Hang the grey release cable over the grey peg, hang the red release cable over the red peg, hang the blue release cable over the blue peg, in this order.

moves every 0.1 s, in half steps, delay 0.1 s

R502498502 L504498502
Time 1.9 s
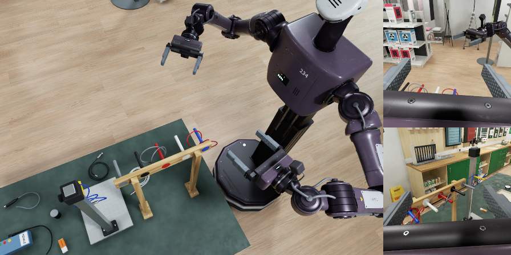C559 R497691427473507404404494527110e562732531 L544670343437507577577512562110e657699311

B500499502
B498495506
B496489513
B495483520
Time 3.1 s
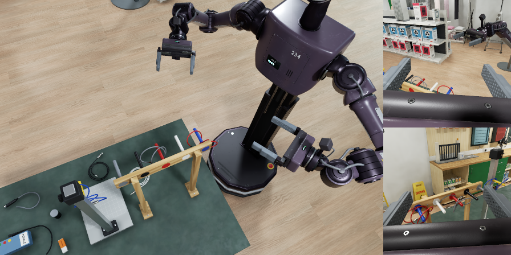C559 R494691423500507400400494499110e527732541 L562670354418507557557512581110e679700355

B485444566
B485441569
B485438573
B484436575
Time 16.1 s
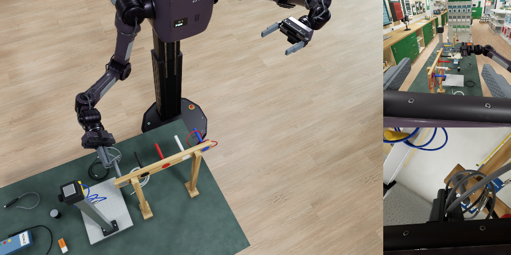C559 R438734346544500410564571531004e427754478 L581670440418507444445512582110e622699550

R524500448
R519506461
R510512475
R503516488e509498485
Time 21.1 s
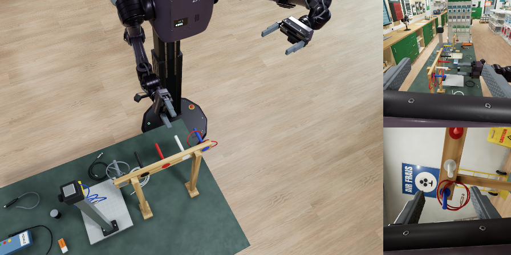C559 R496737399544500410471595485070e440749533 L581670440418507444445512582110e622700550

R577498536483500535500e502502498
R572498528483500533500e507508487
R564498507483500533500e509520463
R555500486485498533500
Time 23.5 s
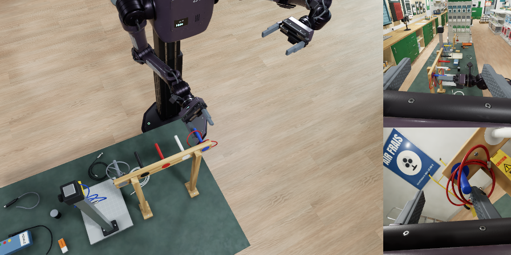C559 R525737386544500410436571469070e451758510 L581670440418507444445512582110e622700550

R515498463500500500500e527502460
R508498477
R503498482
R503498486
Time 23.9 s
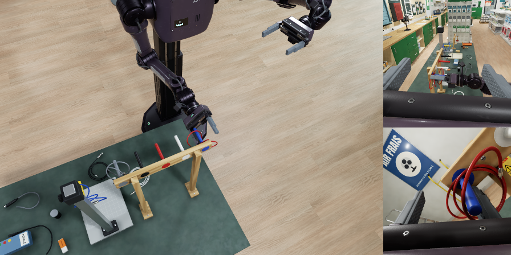C559 R529736378544500410437571469070e457758501 L581670441418507444445512582110e622700550

R501500492
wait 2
R498500500500500500460
R498500500500500500460
R498500502500500500460
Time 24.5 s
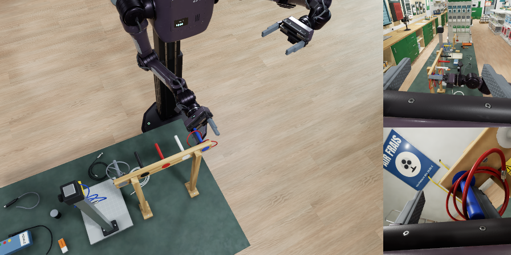C559 R530736377543500410436571469070e458758500 L581670441418507444445512582110e622700550

hold
R498498500500500500460
R498496500500500500460
R498498500500500498471
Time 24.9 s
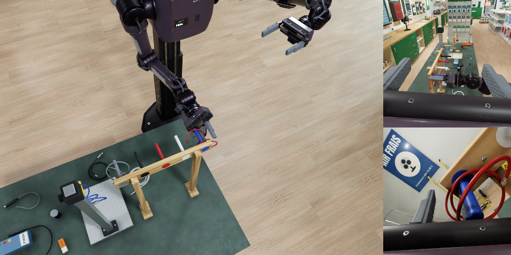C559 R529737377543500410436571469029e458758500 L581670440418507444445512582110e622700550

hold
hold
hold
hold
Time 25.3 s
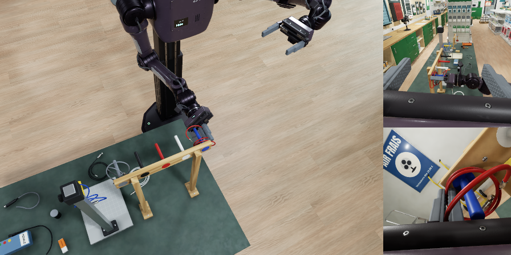C559 R530736377543500410437571469004e458758500 L581670440418507444445512582110e622700550

hold
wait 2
R496498502
hold
hold
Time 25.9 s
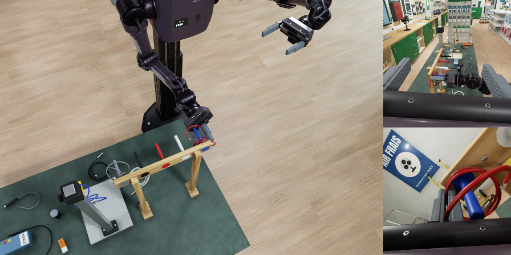C559 R530737377543500410437571469004e458758500 L581670440418507444445512582110e622700550

R485488515
R472480528502500496500
R465482541507500487500
R462488551510500477500
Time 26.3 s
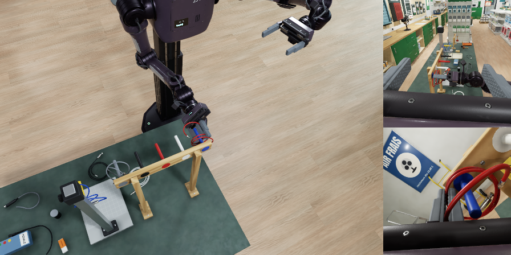C559 R525734382543500410440575471004e455758505 L581670440418507444445512582110e622700550

R459490559512500471500e464494553
R457492561515500467500e456490553
R457492561515500467500e463484561
R457492559515500467500e471478566
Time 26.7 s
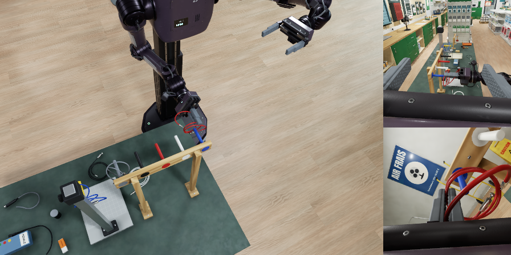C559 R516732395543500410459589480004e446756519 L581670441418507444445512582110e622699550

R454494550515500467500e473476560
R449496536515500467500
R446498520515500467500
R442500503515500467500
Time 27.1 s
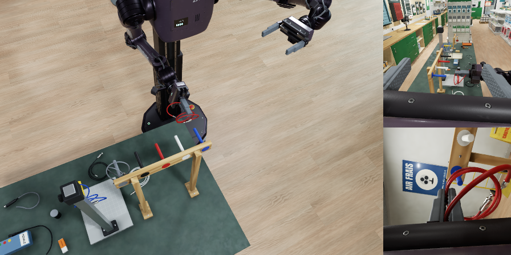C559 R506731403543500410483598491004e439750530 L581670441418507444445512582110e622700550

R437502489517500467500
R436504479517500469500
R434504473515500469500
R432504470515500467500
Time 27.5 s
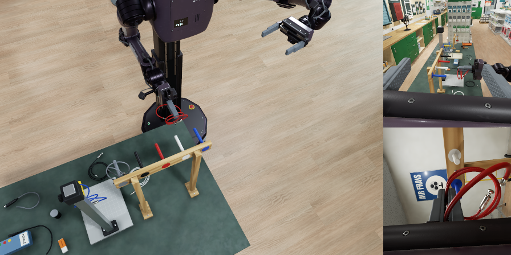C559 R494732400544500410504600502004e434749530 L581670440418507444445512582110e622700550

R432504470515500467500e479504482
R432504470515500467500
R432504470517502467500
R432504470517502467500
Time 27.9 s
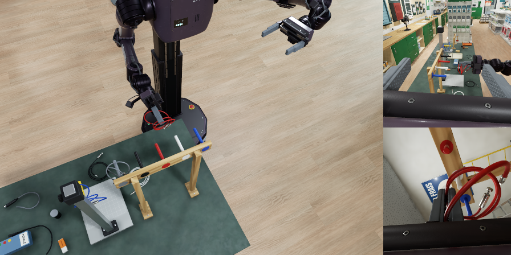C559 R480733393544500410528595513004e428750527 L581670440418507444445512582110e622700550

R436504469515500467500
R445504465515500467500
R463502459515500467500
R481500456515500469500
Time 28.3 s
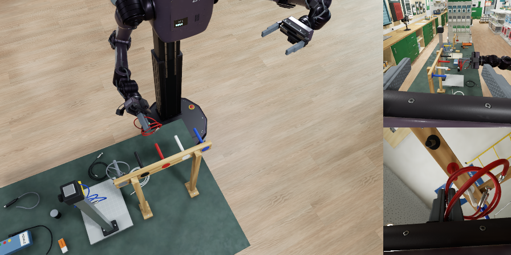C559 R468734385544500410550583524004e424751522 L581670441418507444445512582110e622700550

R497500462512500475500
R506500470509500483500
R505498484505500490500
hold
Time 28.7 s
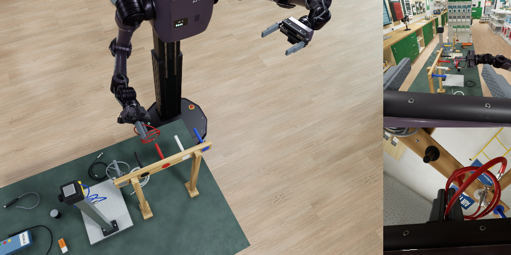C559 R468734377544500410564571531004e425754512 L581670440418507444445512582110e622700550

hold
hold
hold
hold
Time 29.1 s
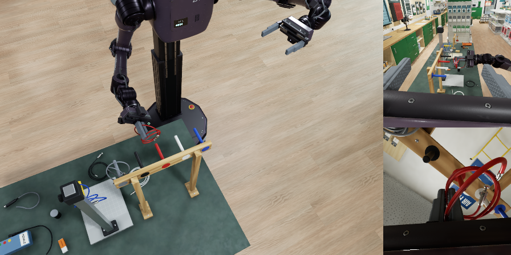C559 R468734377544500410564571531004e425754512 L581670441418507444445512582110e622700550

R508500481
R519500459
R526498446
R527498442
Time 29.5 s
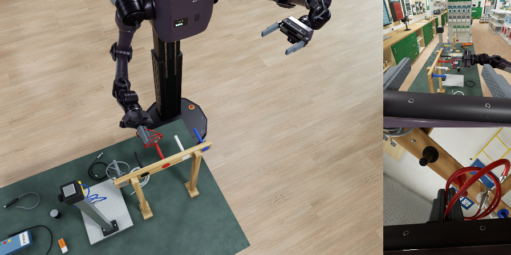C559 R472734369544500410564571531004e427756503 L581670440418507444445512582110e622700550

R527498440
R525500444
R520504455
R513510467
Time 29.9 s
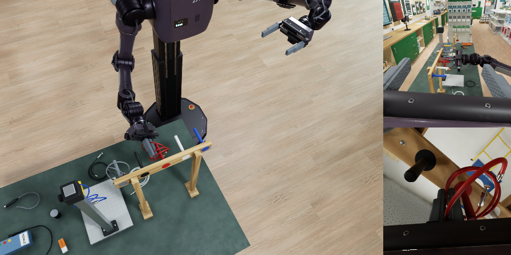C559 R478735356544500410564571531004e431757490 L581670440418507444445512582110e622700550

R506516480
R499518492
R496510500
hold
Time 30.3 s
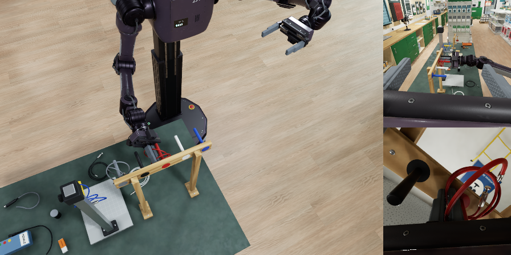C559 R479738353544500410564571531004e432757488 L581670440418507444445512582110e622700550

R498500502
hold
hold
R496496502500500500540
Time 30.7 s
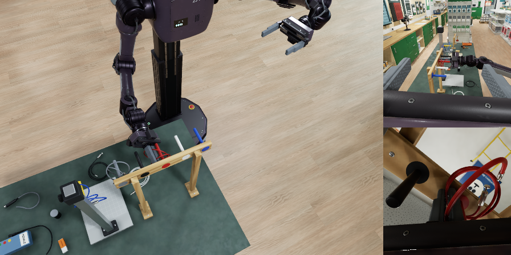C559 R479738353544500410564571531004e432757488 L581670440418507444445512582110e622700550

R496494502500500500540
R494494500500500500540
R494494500500500500540e508500495
R494496500500500500540e508500495
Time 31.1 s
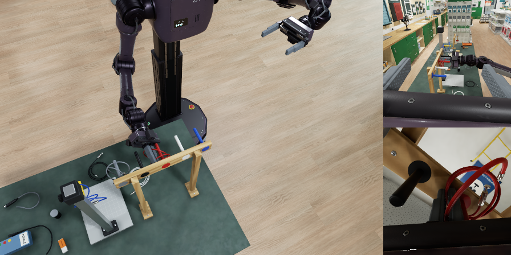C559 R478737353544500410564571531016e432757488 L581670440418507444445512582110e622699550

R496496502500500500540
R496496502500500500540
hold
hold
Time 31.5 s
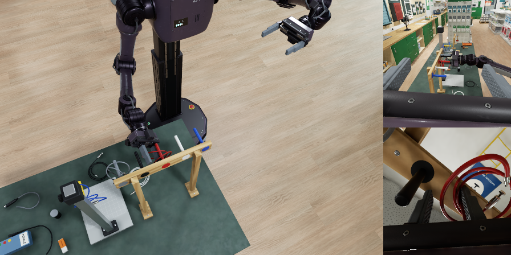C559 R478737353544500410564571531047e432757488 L581670440418507444445512582110e622699550

hold
hold
hold
hold
hold
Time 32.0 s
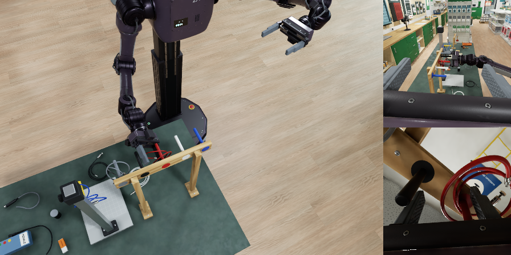C559 R478737353544500410564571531070e432757487 L581670440418507444445512582110e622699550

R500498504
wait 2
R498500502
hold
R496500506
R486498525
